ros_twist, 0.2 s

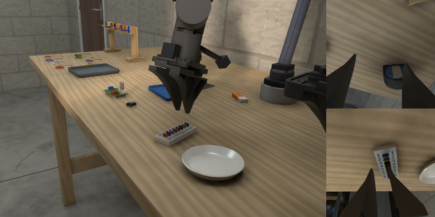R 356 -35 53, 32 4 -95, -11 99 0, 23. L 398 293 116, -4 -2 -100, 5 100 -2, 75. Camera 772 351 260, -64 -69 -35, -74 68 2

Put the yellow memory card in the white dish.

right_twist: {linear: {x: 0.010, y: 0.008, z: -0.006}, angular: {x: 0.04, y: -0.05, z: 0.00}}
right_gripper: {position: 0.023}
left_twist: {linear: {x: 0.000, y: 0.000, z: 0.000}, angular: {x: 0.00, y: 0.00, z: 0.00}}
left_gripper: {position: 0.075}
